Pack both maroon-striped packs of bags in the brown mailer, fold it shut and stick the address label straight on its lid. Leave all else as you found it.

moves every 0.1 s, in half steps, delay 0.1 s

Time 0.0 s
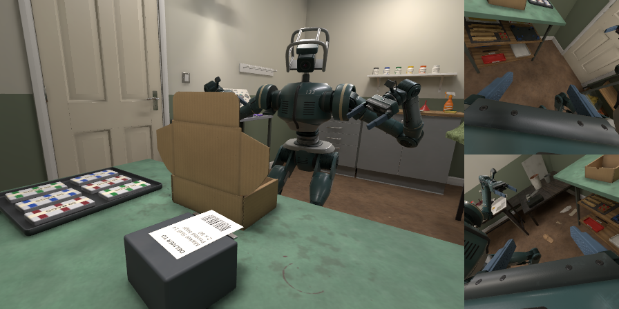C514 R503519559562540433422520440110e480551646 L617528490418557495478476595110e701548533

hold
B502500500
B508501500
B517503499
B526505499
B535506499
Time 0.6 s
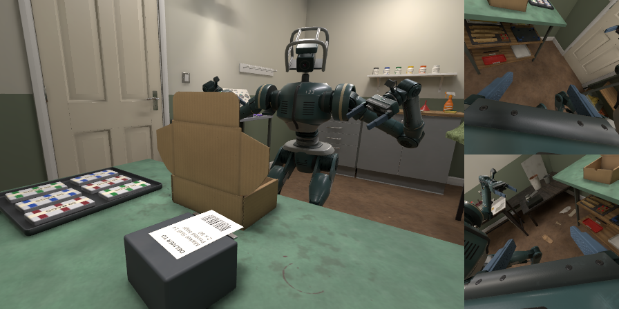C514 R501519555562540433422520440110e479551643 L615528486418557495478476595110e699548530

B542507499
B549508499
B554509499
B559510498
B564511498
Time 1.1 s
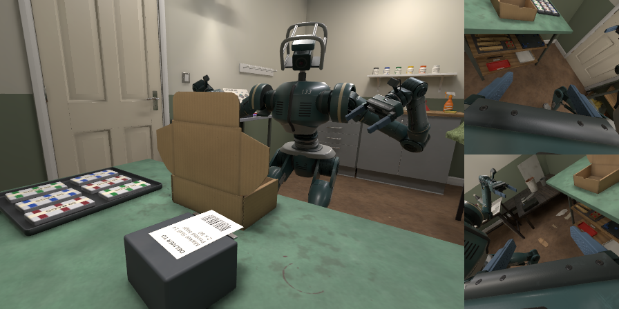C514 R488519529562540432422520441110e466551617 L602528460418557495479476595110e686548502

B566511498
B570512498
B571512498
B571512498
B568512498
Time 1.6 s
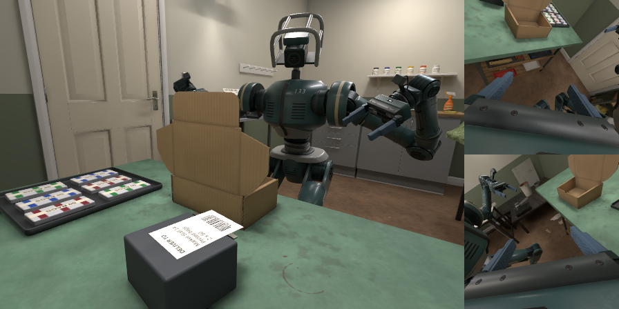C514 R471519496561541432422520441110e450551584 L584529426418557496479476595110e669548467

B566511498
B563511499
B559510499
B553509498
B548508498
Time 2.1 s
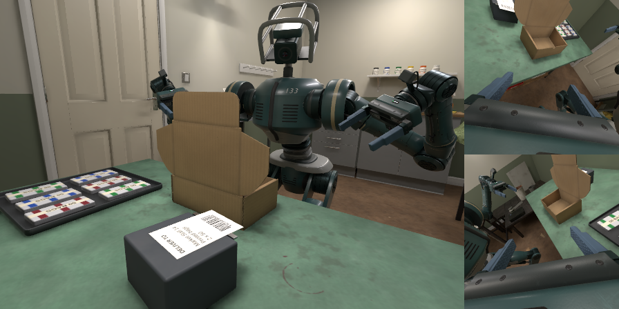C514 R458519469561540432421520442110e438551559 L570529398418557497480476595110e656548442

B541507499
B533506499
B525504499
B517503500
B508501500
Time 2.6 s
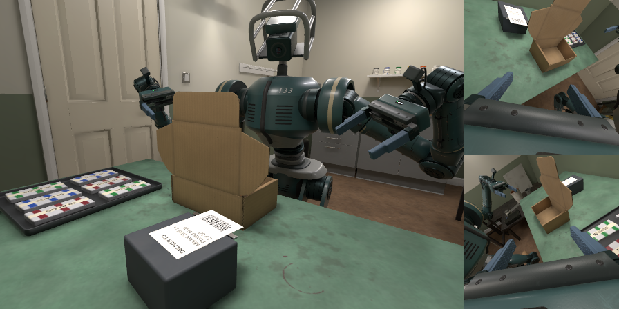C514 R449519452561540431421520442110e428551541 L561529381418557497480476595110e646548422

hold
hold
hold
hold
hold
R489500481509508498460
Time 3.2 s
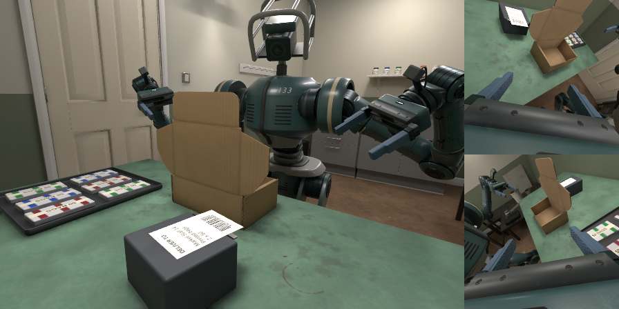C514 R449519451560540431421520442110e427551540 L561529381418557497480476595110e645548421

R478500458519518497460
R470502442524524498460
R466504434526526497468
R464506431527528498500
R465510433527530501500
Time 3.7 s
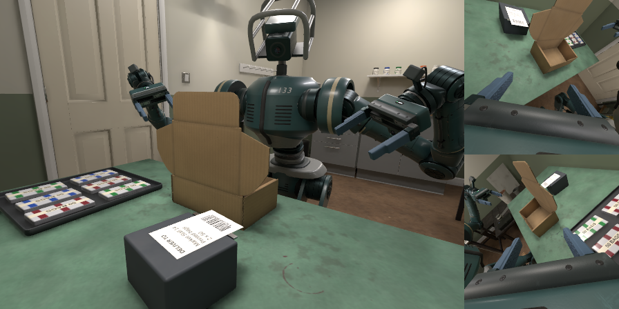C514 R442519439550552430413531462074e421541530 L561528380418557497480476595110e645548421

R465514433527530501500
R465516433527530501500
R463518434527530504500
R463520437525530505500
R463524440522530508500
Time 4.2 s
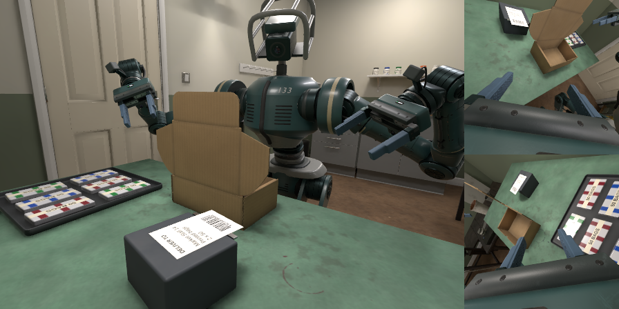C514 R432523421530569435407536495065e418533512 L561529380418557497480476595110e645548421

R460526440523530509500
R460528440523530512500
R461530441522530513500
R463534443520530515500
R463534443517530517500
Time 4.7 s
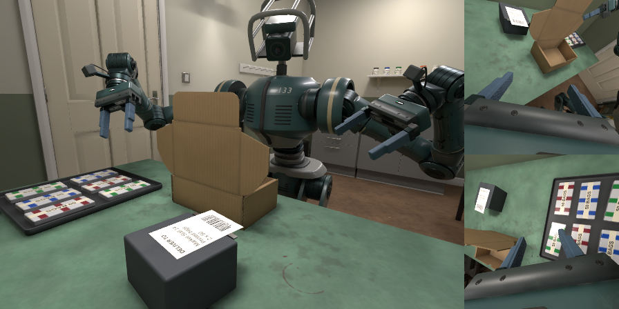C514 R423530406509582444407527524065e420528498 L561529380418557497480476595110e645548421

R463538443515532518500
R461538444514530520500
R455542449511528522500
R450548453508526522500
R452560454506518513500
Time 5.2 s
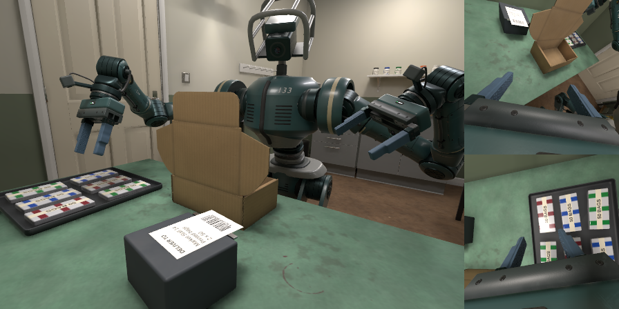C514 R412540391482589458414507551065e426523482 L561529380418557497480476595110e645548421

R459566454502508506500
R472554466
R485534482
R491518489
R495512494
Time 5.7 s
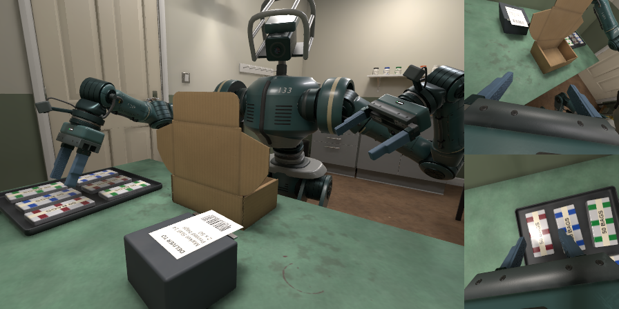C514 R402554381472588462419500559065e432523473 L561528380418557497480476595110e645548421

hold
hold
hold
R501516494500498500500
R502532490
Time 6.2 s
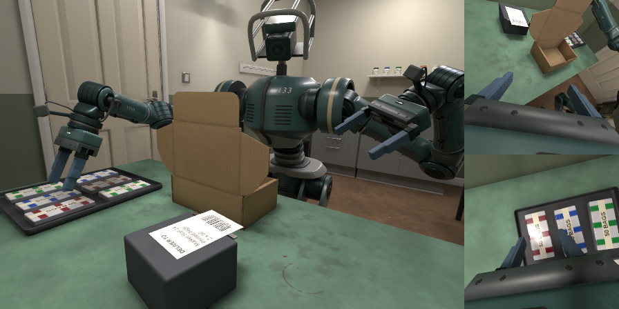C514 R402555380473588462419500558065e433524473 L561528380418557497480476595110e645548421

R504544486500498500500
R504546486
R502540490
R502530496
R500518500
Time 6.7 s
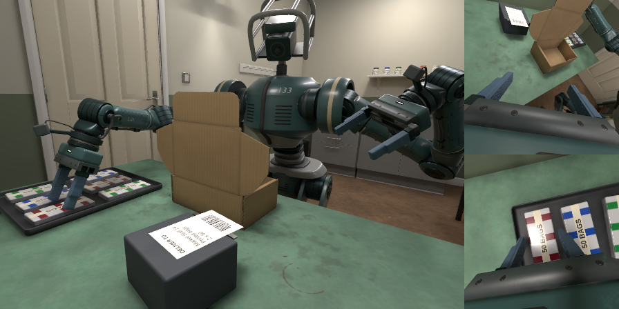C514 R403565377473588462418500557065e435527471 L561529380418557497480476595110e645548421

R500512500
hold
hold
R500500500500498500484
hold
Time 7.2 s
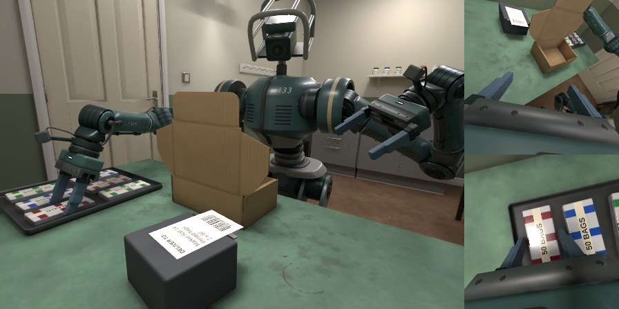C514 R403568377473588462418500558065e435529471 L561528380418557497480476595110e645548421

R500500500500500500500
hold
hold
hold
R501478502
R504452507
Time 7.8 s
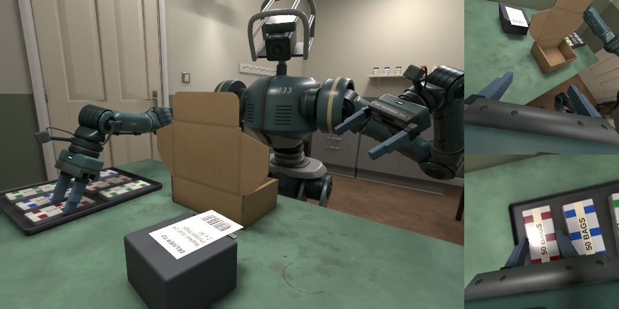C514 R403568377473588462418500557054e435529471 L561528380418557497480476595110e645548421

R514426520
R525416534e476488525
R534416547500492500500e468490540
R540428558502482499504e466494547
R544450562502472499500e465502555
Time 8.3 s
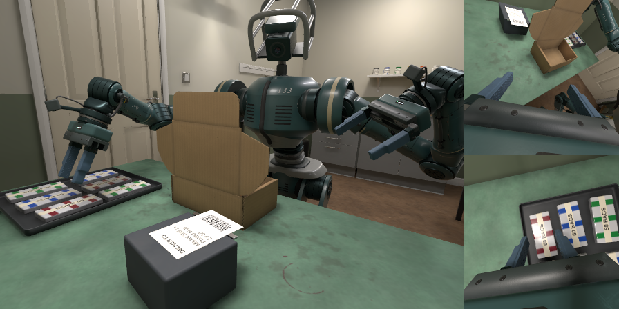C514 R408550384474588461417500555049e430525477 L561529380418557497480476595110e645548421

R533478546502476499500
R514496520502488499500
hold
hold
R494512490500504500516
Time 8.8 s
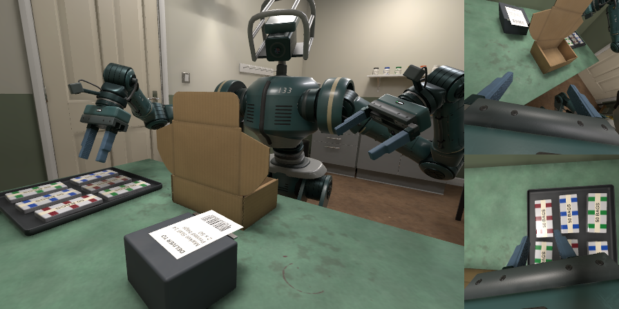C514 R414543394480588458409500542049e424525485 L561529380418557497480476595110e645548421

R486524480500508500500
R481538471500510500500
R482540469500510500500
R485532473500510500500
R490518482
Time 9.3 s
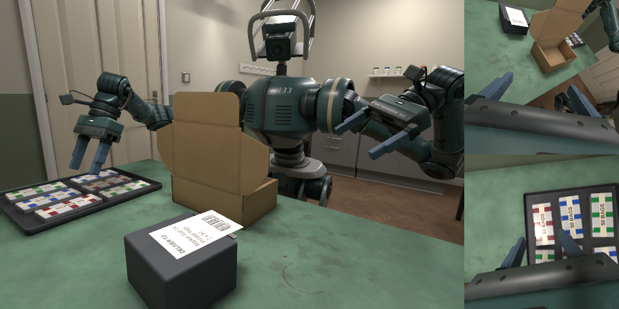C514 R411550388477588459412500548065e427527481 L561528380418557497480476595110e645548421

R494510492498504501500
R496506495
hold
hold
hold
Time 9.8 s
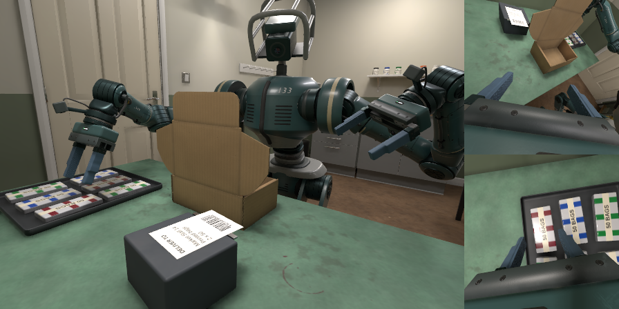C514 R409553385476588460414500551065e429527479 L561529380418557497480476595110e645548421

R495516494500502500500
R490534488500504500500
R486550483500506500500
R483550483500508500500
R490544488500506500500
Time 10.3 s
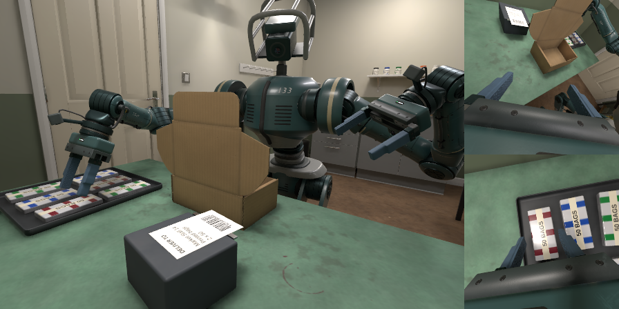C514 R406562382474588461416500555065e431530476 L561528380418557497480476595110e645548421

R495532494
R499522498
R500514500
R500506500
hold
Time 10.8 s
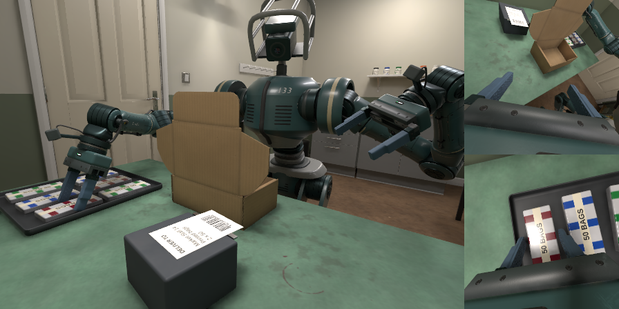C514 R406567381474588461417500556065e432532476 L561529380418557497480476595110e645548421

R500500500500500500484
hold
hold
hold
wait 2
R501478502
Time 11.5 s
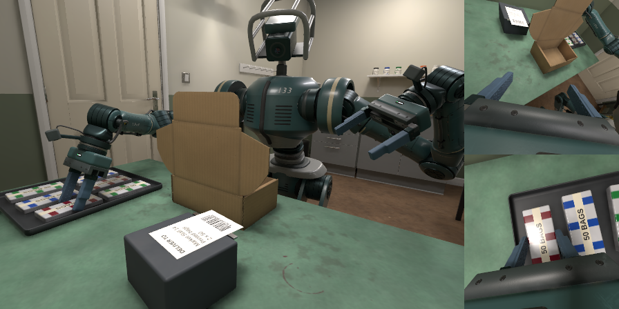C514 R406567381474588461417500556054e432532476 L561528380418557497480476595110e645548421

R502454506
R513428518
R524416532
R534416547500492500500
R541426555502484499500
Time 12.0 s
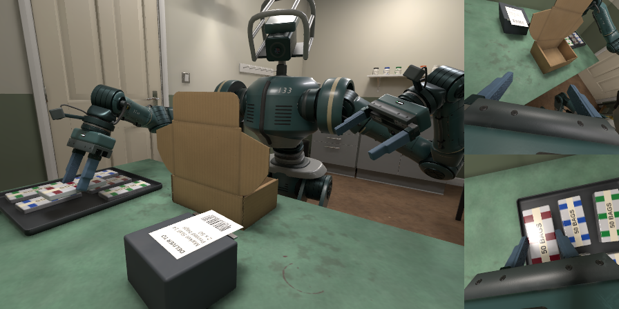C514 R408554385474588461417500556054e429527478 L561529380418557497480476595110e645548421

R540448558502474499500
R539472556502466499500
R538490552500462497500
R538496552500462497500
R539500553502462499500e486518548
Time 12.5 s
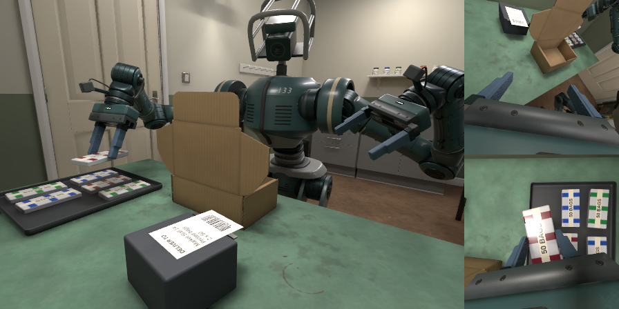C514 R419542400484588455406500534054e422526491 L561529380418557497480476595110e645548421

R546500558502462499500
R552500566502462499500
R559500571502462499500
R569500564500462497500
R581500550500462497500
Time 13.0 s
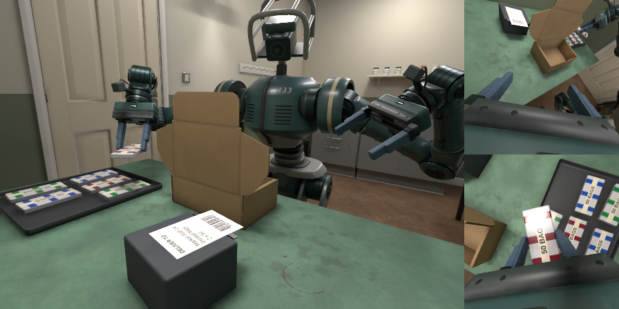C514 R432541416500588453400499500054e418530506 L561528380418557497480476595110e645548421

R592500522502462499500
R597500495502462499500
R603502471500462500500
R600502458500464500500
R597502448500464500500
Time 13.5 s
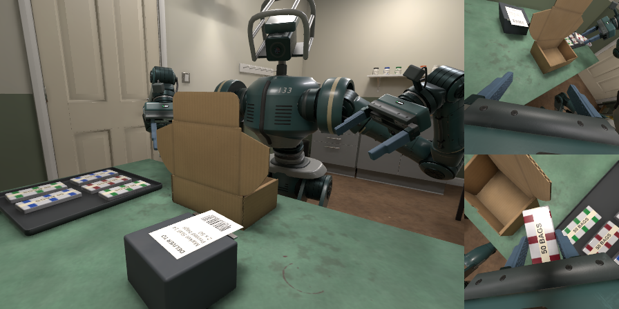C514 R459542419517588457407499462054e421532497 L561529380418557497480476595110e645548421

R592502439499462498500
R588504434499464498500
R587504430500464500500
R581504432500466500500
R571504441500470500500
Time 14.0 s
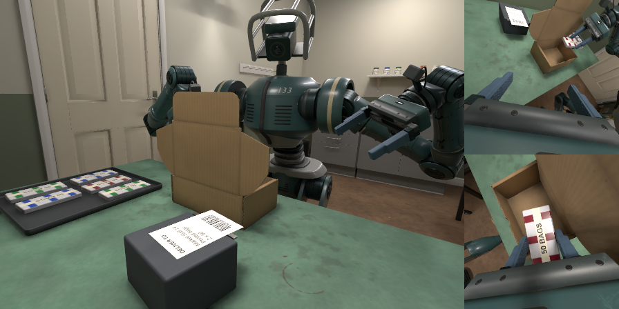C514 R481542404530589465423500436054e430531478 L561528380418557497480476595110e645548421

R552502456499478498500
R532500473497486500500
R515500487
R503500495500498500500
hold
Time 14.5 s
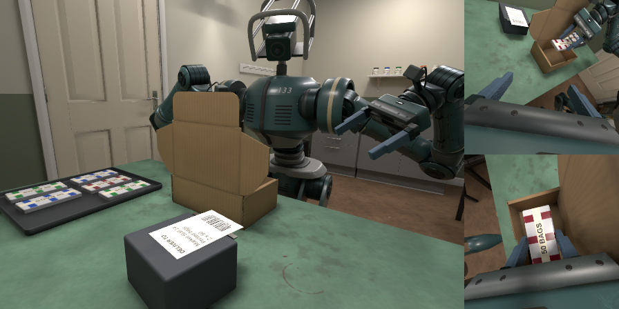C514 R493543393536588470436500423054e439529467 L561529380418557497480476595110e645548421

R498500501
R500502503
R498516501
R500536500500498500500
R501558502500496500500
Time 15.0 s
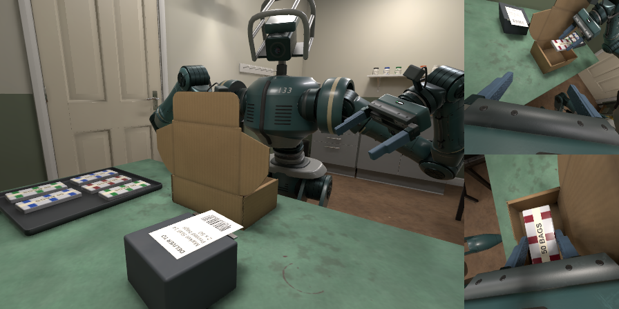C514 R493545393536588470437500423054e439531468 L561528380418557497480476595110e645548421

R501570504500496500500
R498572504e503544516
R500564503500498500500
R501550502
R500536503500498500500
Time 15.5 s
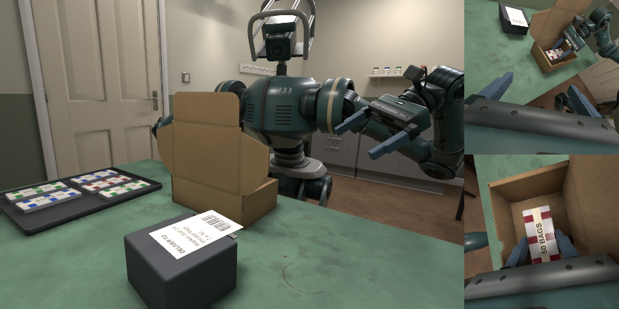C514 R493561394537588471439500421054e439539471 L561529380418557497480476595110e645548421

R498526501
R500520500500500500511
R500510500
hold
hold
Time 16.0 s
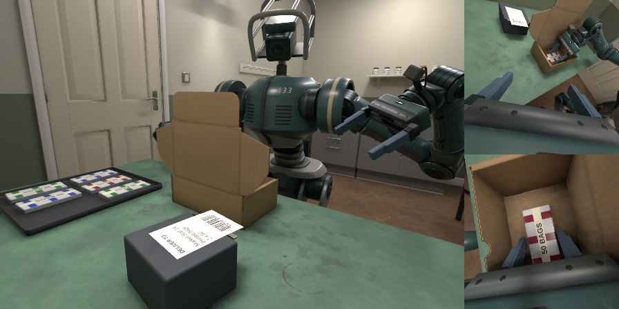C514 R493568394537588472439500420065e439543473 L561528380418557497480476595110e645548421

hold
hold
R501478502
R501452502
R503422503
R499406506500502500500
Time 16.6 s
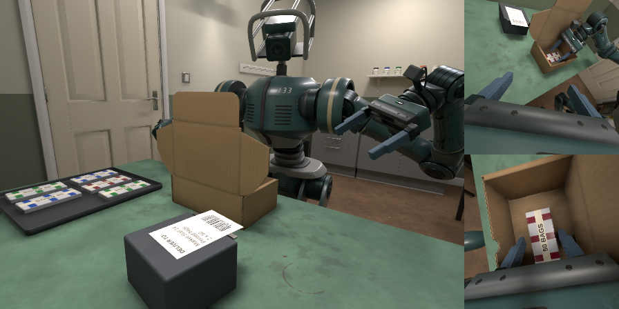C514 R493561395537588472439500421065e439540472 L561528380418557497480476595110e645548421

R484404518500510500500
R466418534500520500500
R445448546500530500500
R434476552500536500500
R430494553500538500500e457514567
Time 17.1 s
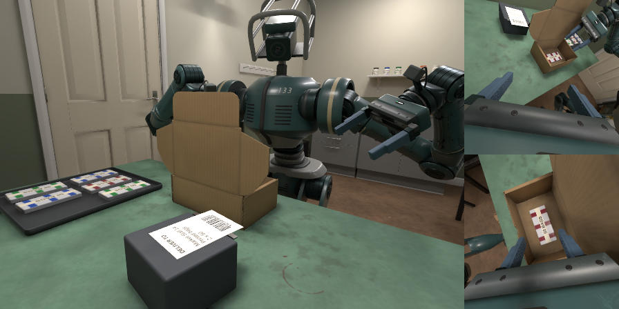C514 R483541404530588464424499435065e430530478 L561529380418557497480476595110e645548421

R430500556502536499500
R430500553502536499500
R426500549500538500500
R422498544500538500500
R420500541500538500500
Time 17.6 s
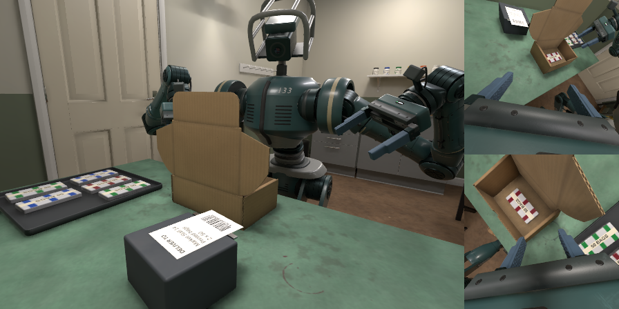C514 R466541417518588456408500461065e423532493 L561528380418556497480476595110e645548421

R419500537501538502500
R421500530501536502500
R421500521500536500500
R429502515500538500500
R437502509500538500500
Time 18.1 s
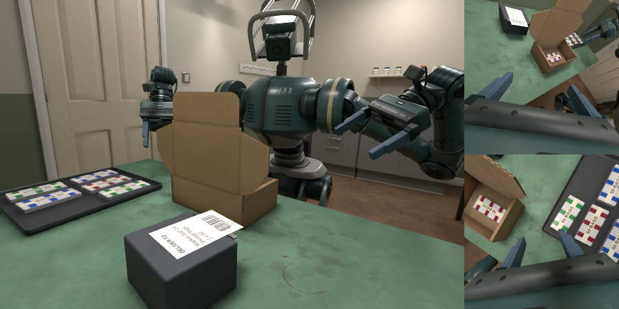C514 R444541425503588453400500495065e418531509 L561528380418557497480476595110e645548421

R442502502501538502500
R448504497501536502500
R452504493500538500500
R454504492500538500500
R453506490501538502500
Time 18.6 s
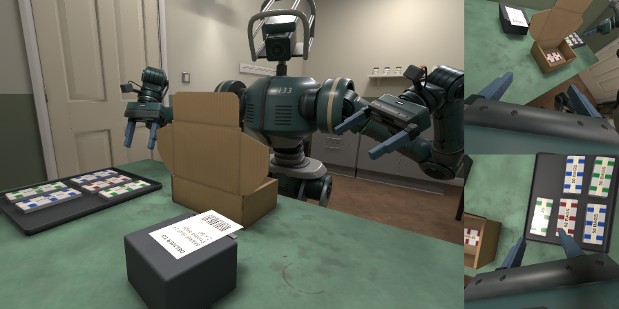C514 R429542424485588456406501533065e417530511 L561528380418557497480476595110e645548421

R447514490500536503500
R441524489498534501500
R437542490500528500500
R440552490500518500500
R454544494
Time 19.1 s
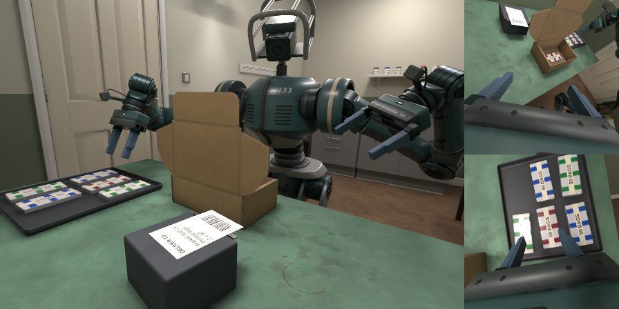C514 R415549422474589462418500557065e418531510 L561529380418557497480476595110e645548421

R472528497
R487514497
R493508498
R497504500500502500500
hold
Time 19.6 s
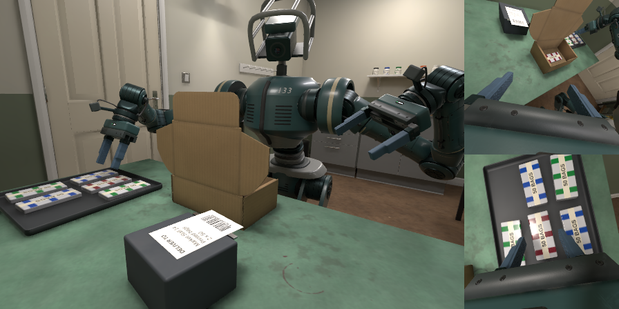C514 R409555421473588462418500558065e418533511 L561529380418557497480476595110e645548421

hold
hold
R500516497
R501532494501498502500
R501544494
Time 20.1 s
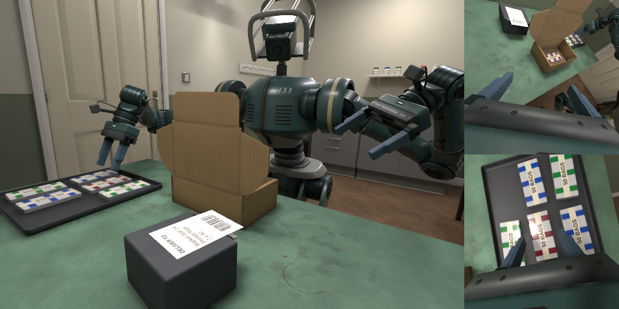C514 R409558420473588462419500558065e418535511 L561529380418557497480476595110e645548421

R501542494500498500500
R502536496
R500526497
R500518500
R500510500
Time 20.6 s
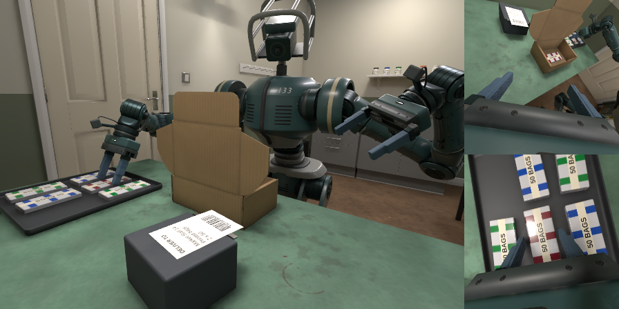C514 R409566419473589462418500558065e419538512 L561529380418557497480476595110e645548421

R500504500
hold
R500500500500500500484
hold
hold
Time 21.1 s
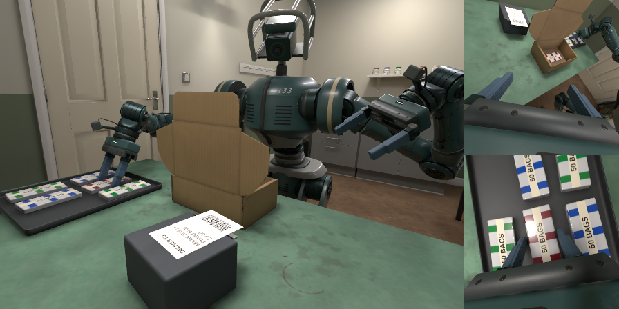C514 R409567419473588462418500558057e419538512 L561528380418557497480476595110e645548421

hold
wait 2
R501478502
R507452502
R522426505
R540416508500498500500
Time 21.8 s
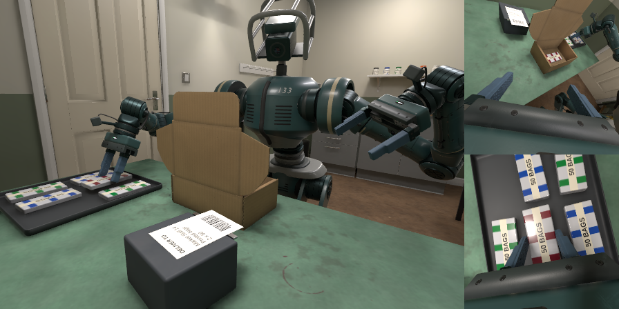C514 R410562419473588462418500558054e419536512 L561528380418557497480476595110e645548421

R554416512500490500500
R561428514500482500500
R558450514499472498500
R554470512499466498500
R546488511502464499500
